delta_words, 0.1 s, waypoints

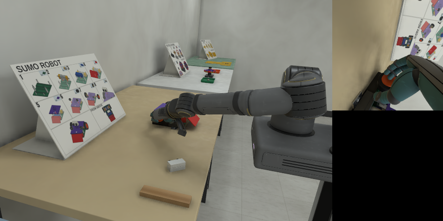R 8 337 876, 19 59 79, -97 -1 24, 41, tips 12 12 105, 18 67 105, 3 66 106. Base. Camera 378, 2 32 95, 100 -5 0

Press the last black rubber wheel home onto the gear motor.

R left 29 up 10 near 65 tipnear 9 ccw 2 tipright 1 open 3t500500500i500500501m496505501 B500500499
